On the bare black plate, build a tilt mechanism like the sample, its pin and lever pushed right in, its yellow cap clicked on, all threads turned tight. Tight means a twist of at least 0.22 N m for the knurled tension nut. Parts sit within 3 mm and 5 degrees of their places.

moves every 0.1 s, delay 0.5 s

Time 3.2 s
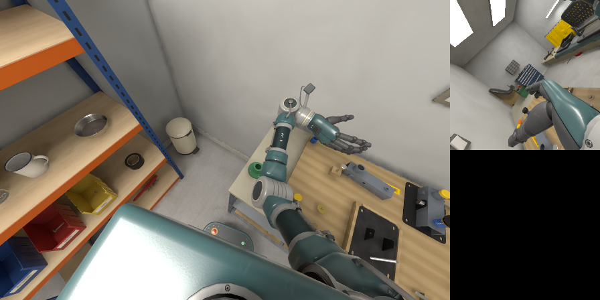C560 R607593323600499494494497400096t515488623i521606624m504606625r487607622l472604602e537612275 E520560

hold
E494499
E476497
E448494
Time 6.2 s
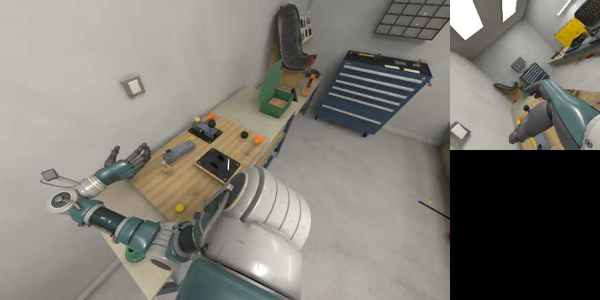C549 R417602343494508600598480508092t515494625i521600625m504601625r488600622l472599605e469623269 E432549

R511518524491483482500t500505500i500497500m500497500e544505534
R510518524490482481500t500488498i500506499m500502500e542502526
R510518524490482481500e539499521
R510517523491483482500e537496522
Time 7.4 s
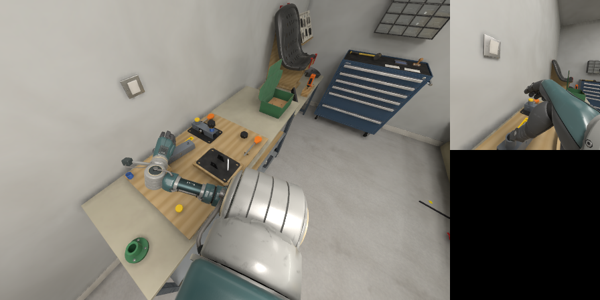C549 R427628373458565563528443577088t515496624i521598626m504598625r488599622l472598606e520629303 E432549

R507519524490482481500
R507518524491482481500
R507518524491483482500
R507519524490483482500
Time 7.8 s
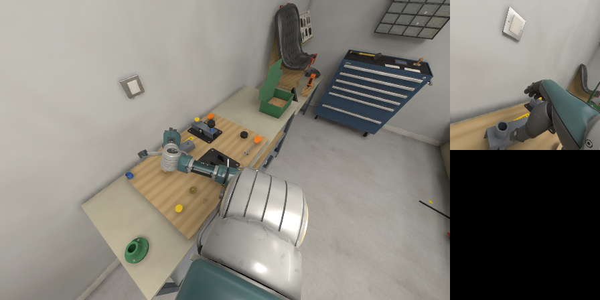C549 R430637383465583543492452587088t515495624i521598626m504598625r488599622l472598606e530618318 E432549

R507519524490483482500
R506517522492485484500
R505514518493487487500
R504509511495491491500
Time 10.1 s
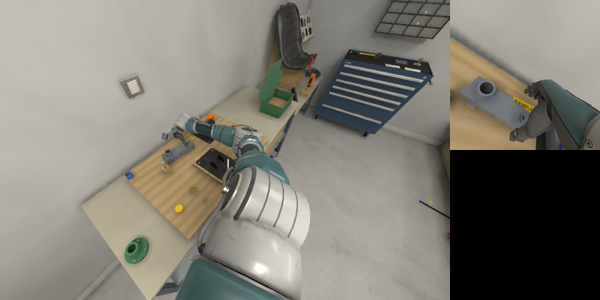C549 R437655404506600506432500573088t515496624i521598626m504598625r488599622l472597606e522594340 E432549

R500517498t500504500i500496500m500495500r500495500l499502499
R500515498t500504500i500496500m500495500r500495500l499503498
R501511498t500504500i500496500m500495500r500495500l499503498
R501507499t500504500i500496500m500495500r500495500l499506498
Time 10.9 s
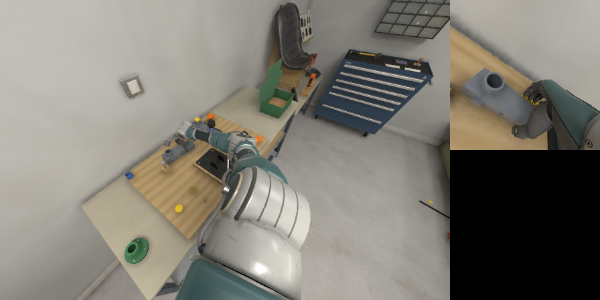C549 R436669404506600506431500573065t515506625i521587626m504585625r488586622l474582611e517599337 E432549

Rt500499500i500495500r499500500
R501499498t500501500i500500499m500499500r500499500
Rt500516498i500494499m500495499r500498500
Rt502531494i500486498m500492498r500496499l500499500
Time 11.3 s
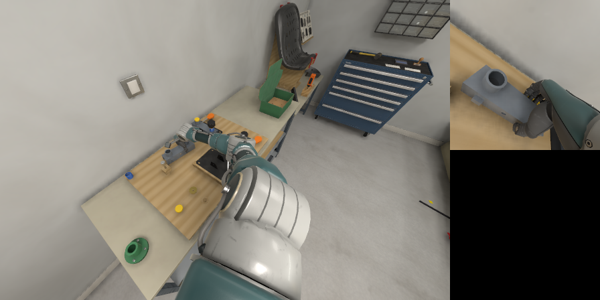C549 R436670404506600506431500573055t515511625i521582626m504580625r488580622l473589609e516600337 E432549

Rt503539490i500480497m500490498r500494499
Rl500498501
Rt503538489i499478496m500488498l500497501
Rl500498501
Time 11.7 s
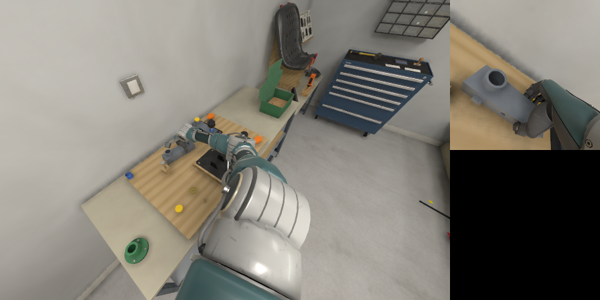C549 R437670404506600506431500573055t515511625i521580625m504581625r487579622l473590609e516600337 E432549

Rt502538489
Rl500501500
hold
hold
Ri500477495r501494499l496502499
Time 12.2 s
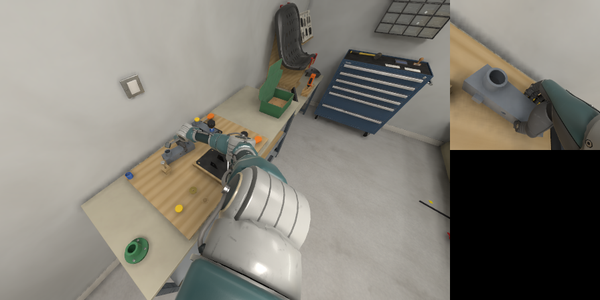C549 R436670404506600506431500573050t516515624i521579625m504579625r487579622l472587610e516600337 E432549

Rl496491502
Rl496491502
Rl496496501
hold
Rl498502500
hold
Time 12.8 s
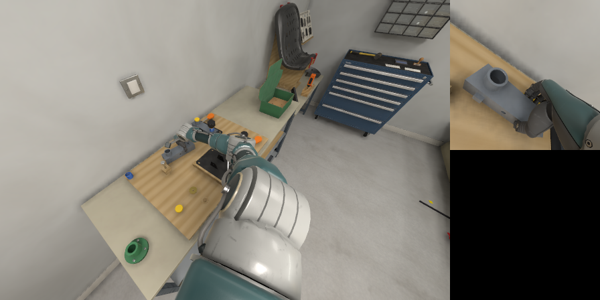C549 R437670404506600506431500573050t516515625i520580625m504579625r487579622l470587610e516600337 E432549

hold
hold
R500495498
R500490498
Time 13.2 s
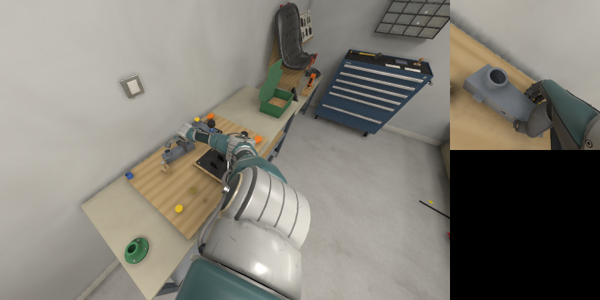C549 R437670404506600506432500573050t516515625i521580625m504579625r487579622l466579612e516600337 E432549

R500480498500500500500
R500472498
R501469499
R501469498
R500475499
R500483499
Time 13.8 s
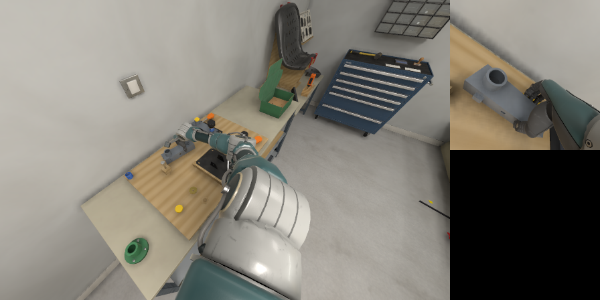C549 R437666403507600505432501573050t517514625i521579625m504579625r488578621l466578612e518599337 E432549

R500491498
R500494498
hold
hold
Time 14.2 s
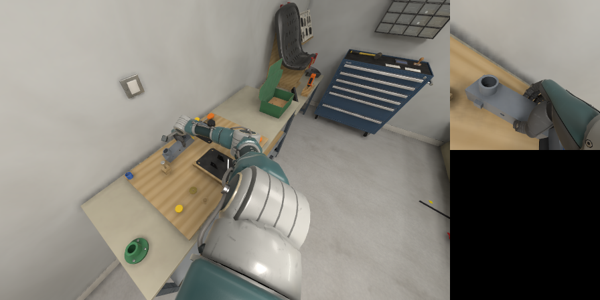C549 R436656403507600506432501573050t517514625i521579625m504579625r488578621l466579612e521594339 E432549

R505495496499502502500
R510493493498505503500
R519490489498510504500
R526487486497515505500e528488502
R530486484497517505500e531484502
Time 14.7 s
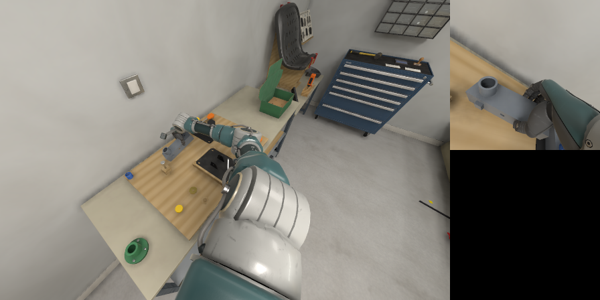C549 R436655403507600506432501573050t517514625i521579625m504579625r488578621l466579612e521594340 E432549

R531485484497518506500e531483501
R531486483498518506500e532481499
R531486482498519506500e529479499
R531486482498519506500e527481497
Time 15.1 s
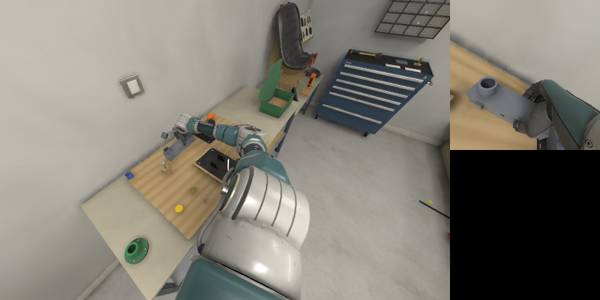C549 R442653400504600503440500580050t517514625i521579625m503579625r488578621l466579612e530591340 E432549

R531486482498518506500e527488493
R531486482499518506500e526498488
R531487482499519506500e526509482
R532486483500519507500e526516477
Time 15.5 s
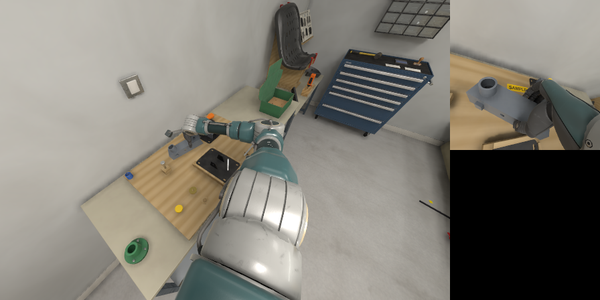C549 R454648394496600500463498593050t517514625i521579625m503579625r488578621l466579612e544583340 E432549

R533486483501519507500e526519473
R533487483501519506500e523520472
R533487483501519506500e521518472
R532487482501518506500e519517472
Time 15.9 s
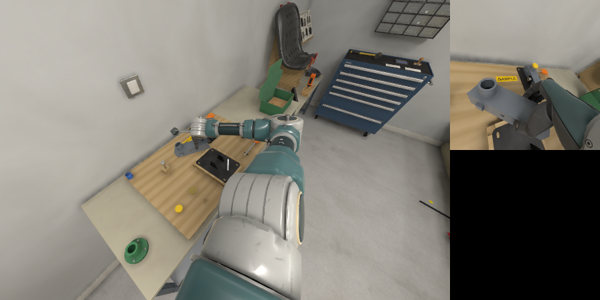C549 R467643387488599501489498599050t517514625i520579625m503578625r488578621l466580612e555581335 E432549

R532487482502518506500e518515471
R532488482502519505500e516514472
R530490483503518505500e514513473
R524498485502515505500e511512475
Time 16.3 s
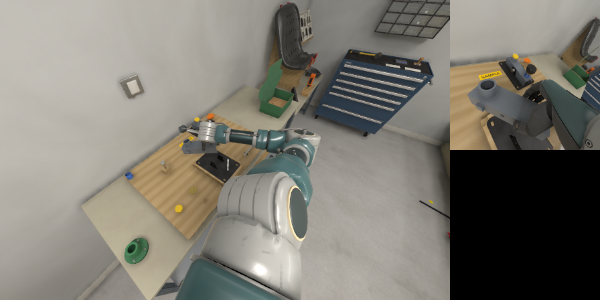C549 R480639380481598506517497598050t517514625i520579625m503578625r488577621l466580612e565589324 E432549

R518507489502511504500
R510516493501506502500
R504520496
R500516498
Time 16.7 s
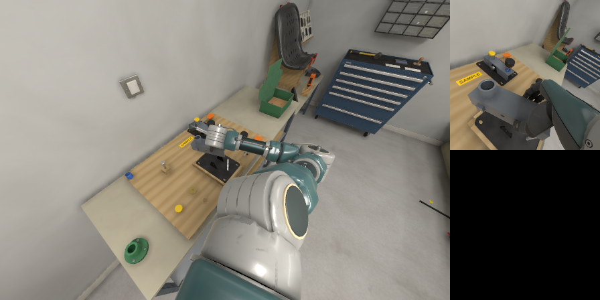C549 R494633373476596516546496589050t517514625i520579625m503578625r488577621l466580612e572594313 E432549

R499510499e499502499
Re500500500
R500499499
hold
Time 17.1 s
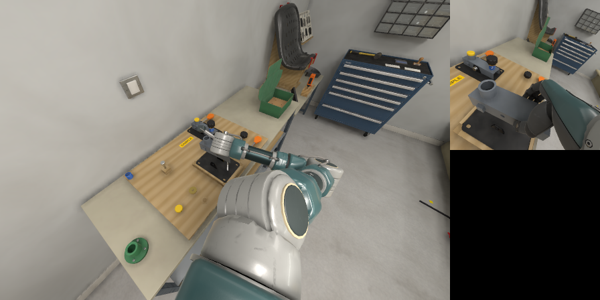C549 R499639370475595520555497584050t517514625i520579625m503578625r488577621l466580612e574598306 E432549

R500498498501501501500
hold
R500497499501500501500
R500497499
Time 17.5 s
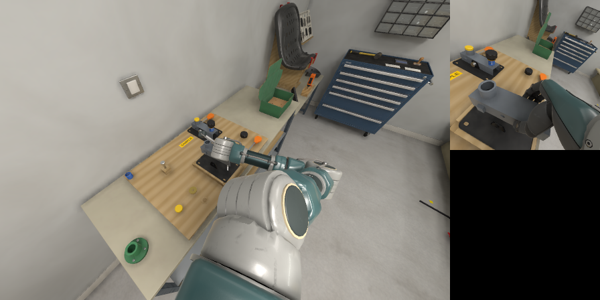C549 R499643370475595520555497584050t517514625i520579625m503578625r488577621l466580612e574599306 E432549

hold
hold
hold
hold
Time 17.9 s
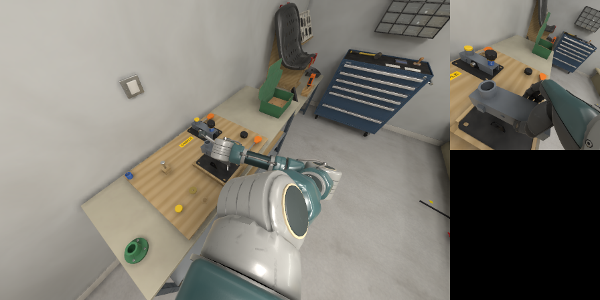C549 R499643370475595520555497583050t517514625i520579625m503578625r488577621l466580612e573599306 E432549

hold
R499497499
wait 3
R500501498504500503500
R500505498507499506500
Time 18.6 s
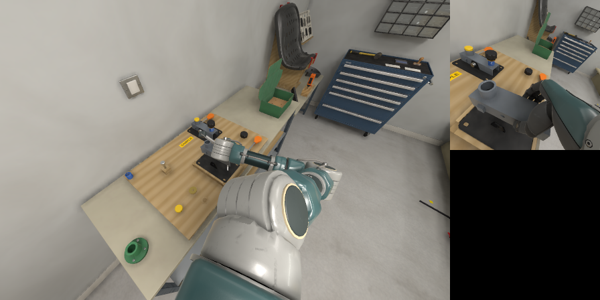C549 R499643370475595520555497583050t517514625i520579625m503578625r488577621l466580612e573599306 E432549

R501509497508499508500e508505480
R501509497508499509500e506505479
R500508497506500507500e503505484
R500505497
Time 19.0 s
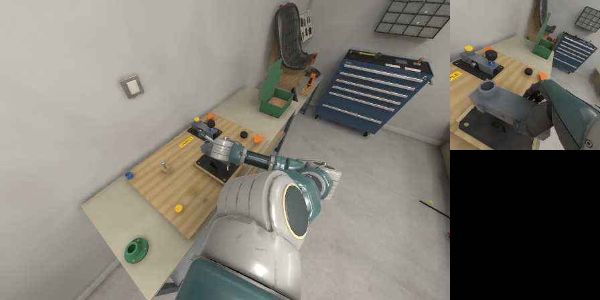C549 R498643371474594522555496583050t517514625i520579625m503578625r488577621l466580612e574600305 E432549

R500504498
R500504499
R500504499
R500503499
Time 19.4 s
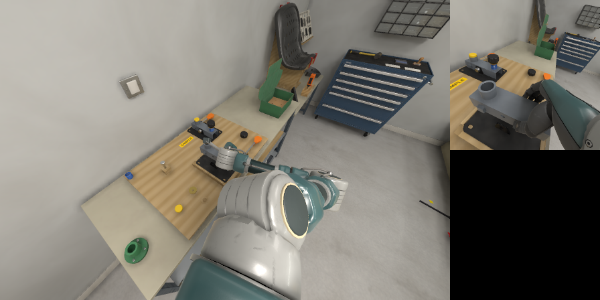C549 R498648370465588530555493583050t517514625i520579625m503578625r488577621l466580612e576602297 E432549

hold
hold
hold
hold
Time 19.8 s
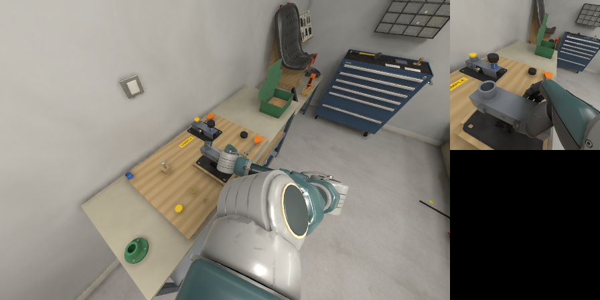C549 R498651370464588531555493583050t517514625i520579625m503578625r488577621l466580612e576603296 E432549

hold
R500501498501499502500
R500505498502498503500
R500508498
R500510498e498502499
R500514499
R500516499
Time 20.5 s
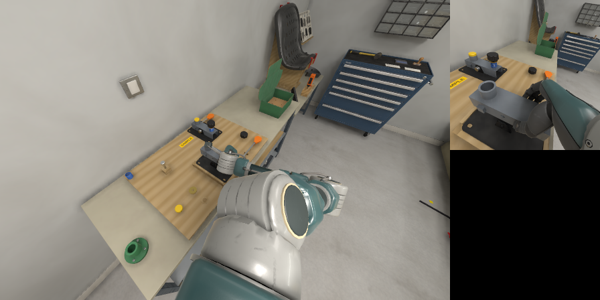C549 R498652370464588531555493583050t517514625i520579625m503578625r488577621l466580612e576604295 E432549

R500514498
R500510498
R500506499
R500504499
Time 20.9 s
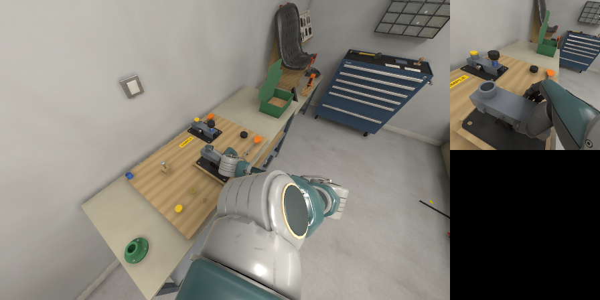C549 R498657370462587531554493584050t517514625i520579625m503578625r488577621l466580612e575605294 E432549

hold
hold
hold
hold
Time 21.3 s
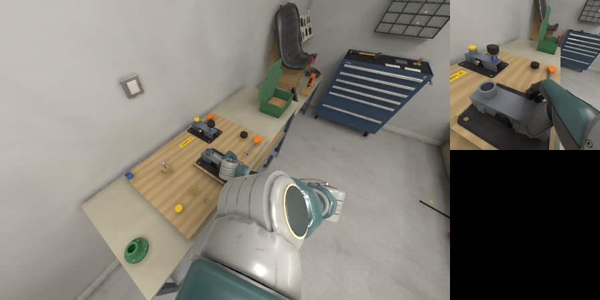C549 R498663370462587531554493584050t517514625i520579625m503578625r488577621l466580612e574607292 E432549

hold
R500500499500500500500t500520496i500488498m500495499r500498500l500499500
R500499500t499500500i500500501m500499500r500500501l501500500
R500498500501500500500t500499500i500501500m500501500r500501500l500501500
R500497499t500499500i500502500m500502500r500502500l499502500
R499492499t501500500i500502500m500503500r500503499l499503499e503494504
R499484499t500499500i500503500m500503500r500503500
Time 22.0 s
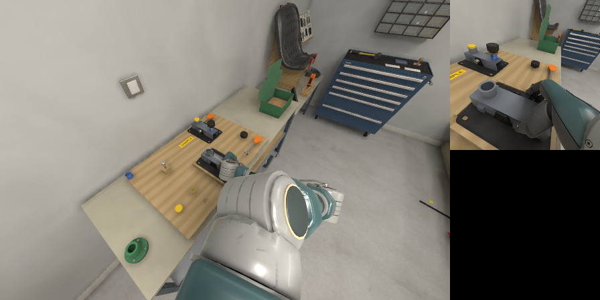C549 R498664370462587531554494584050t517514625i520579625m503578625r488577621l467580612e574608292 E432549

R499474499t499492499i500508500m500508500r500508500l501511497
R499468498t499489499i500512499m501512500r500513500l502517494e508488507
R499472499t499490500i501512500m501512500r500512500l501518493
R499482499t499495500i501506500m501506500l503512495
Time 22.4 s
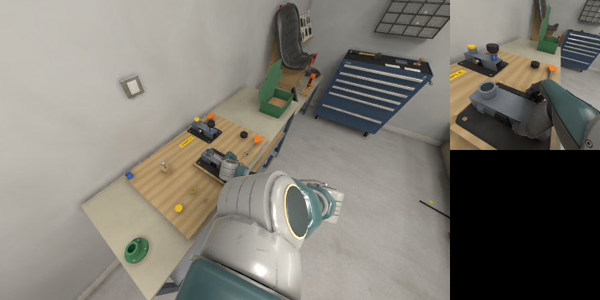C549 R498663370462587531554493584055t517511625i520581626m503580625r488579621l467581612e574607293 E432549

R499492499i501500500
Ri500498500l502503498
Rl501500500
Rl501498501
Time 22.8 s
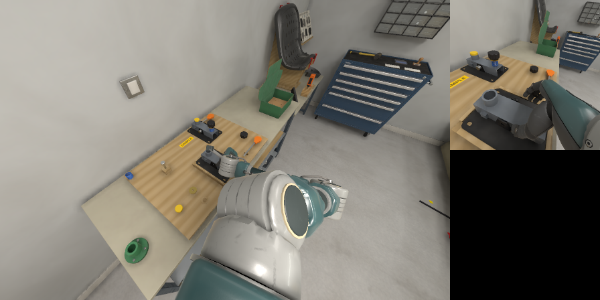C549 R498652370462587532554493584074t516502624i520592625m504591625r488590621l469592608e577603295 E432549

Rl500497501
Rl500497502
Rl500497501
Rl500498501
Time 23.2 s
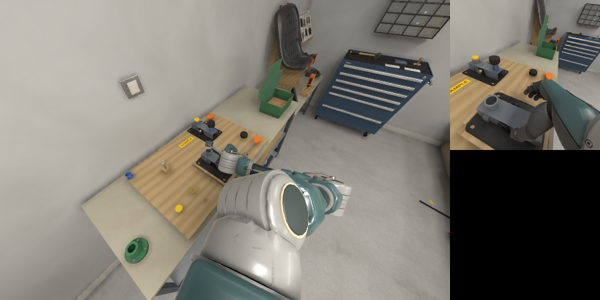C549 R498649370462587532554493584080t515499624i521594626m504594625r488594621l472601604e577602295 E432549

Rl500498501
Rl500500501
Rl500499501
Rl500499500
R499500500i500501500m500499500
Rt499497500i498504500m500486497r500493500l500499500
Rt499493500i496507499m500461481r500468491l501485503
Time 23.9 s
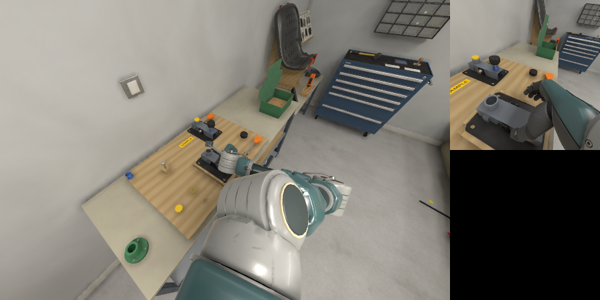C549 R498649370462587532554493584080t515499624i521594626m504594625r488594621l472596607e577602295 E432549

R500500499t500491499i495509498m501456463r502450468l506455494
Rt500492499m502471459r503459452l507446468
Ri498504499m501488474r502483460l504466452
Rr501497478l502490464
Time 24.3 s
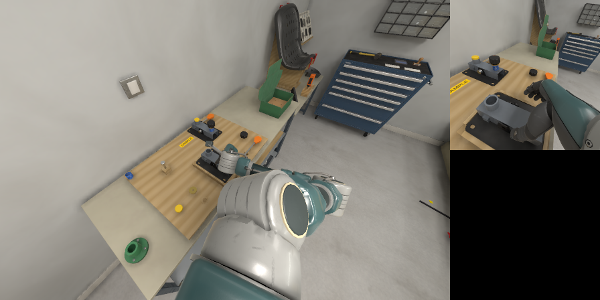C549 R498649371462587532554493584080t515499624i521595626m504593625r488594621l472595607e577602295 E432549

Rm501499494l500501484
Rr500499497l500501496
R499499499t501507502i500493502l500501497
R494496499501499501500t501512502i500487502r500500499
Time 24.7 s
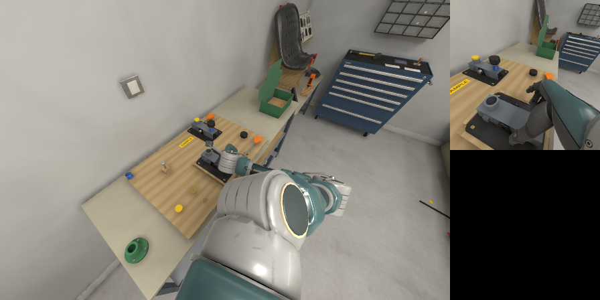C549 R499649371462587532554493584072t515489623i516605624m506546583r490541580l478542589e577602295 E432549

R487491498501498503500t500516501i500484501
R475485497502498505500i500488500e492506508
R462481495503497508500t500509500i500490500e485511512
R451485495504496510500t500505500i500495500e478517513
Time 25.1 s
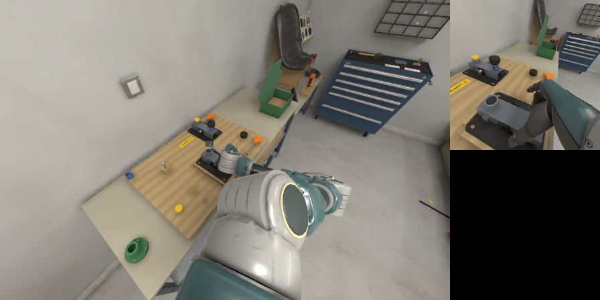C549 R498649371462587532554493584072t515488623i515606624m506544575r490540567l478539561e577602295 E432549

R446492494504496511500t500506500i500496500e472521511
R443498494504496511500e467523509
R443501494504495511500t500499500e465524507
R443501494504495511500t500509499i500489499m500500498r500500498l500500499e464524504
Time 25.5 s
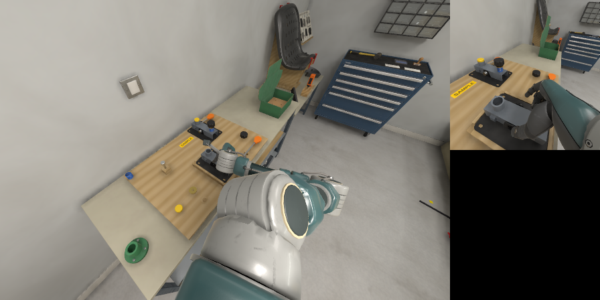C549 R488643370455583533551494586045t515505625i515586626m507544575r490540566l478539560e573605298 E432549

R444502494504496511500t500499500i500499500m500500499r499500500l501500500e462522502
R444505494504496511500t500501500i500503500r500500501e462520499
R446509494504495511500t500498500r500500501e464519495
R454516495503495511500e469517491
